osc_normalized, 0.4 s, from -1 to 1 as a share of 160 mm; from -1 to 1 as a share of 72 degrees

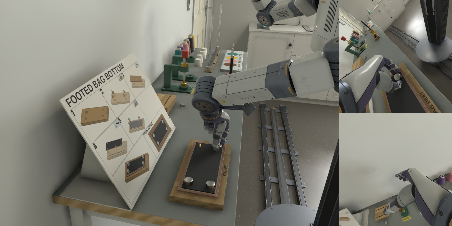R 544 -362 459, 49 66 -57, 75 -65 -11, 96, tips 15 -12 123, 21 106 124, 4 106 125, -13 107 122, -28 104 102. L 471 251 42, 0 1 -100, 34 94 1, 24, tips 15 -27 124, 24 -66 125, 6 -67 126, -10 -41 61, -22 -40 55. Base. Camera 576 1036 515, 5 -90 -43, -100 -6 2

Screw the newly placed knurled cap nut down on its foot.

[0.000, 0.000, 0.000, 0.000, 0.000, 0.000, -1.00, 0.000, 0.000, 0.000, 0.000, 0.000, 0.000, 0.000, 0.000, 0.000, 0.000, 0.000, 0.000, 0.000, 0.000, 0.000, -0.005, -0.005, 0.004, 0.001, -0.006, 0.490, 0.49, 0.000, 0.000, 0.000, 0.000, 0.000, 0.000, 0.000, 0.000, 0.000, 0.000, 0.000, 0.000, 0.006, -0.001, 0.013, 0.000, 0.000, 0.000]
